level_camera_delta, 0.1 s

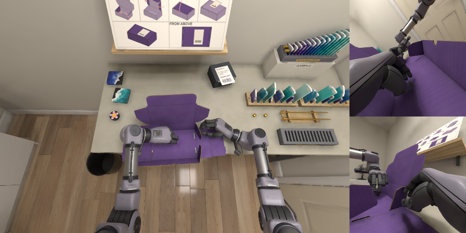R 140 762 224, -83 55 5, -41 -67 62, 14, tips 15 33 124, 22 61 125, 5 61 125, -11 40 66, -27 38 59. L -14 791 173, 42 90 3, -90 43 -5, 11, tips 15 -35 122, 22 -61 125, 5 -61 125, -11 -40 66, -27 -38 60. Base. Head 0 69. Camera 1662, 0 93 36, 100 0 0

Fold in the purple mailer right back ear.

R480504483513497488500t500500500i500500500m500500501r500500500l500500500 L498513490498500500532t504532504i500500500m500500500r500500500l500500499 B500500500
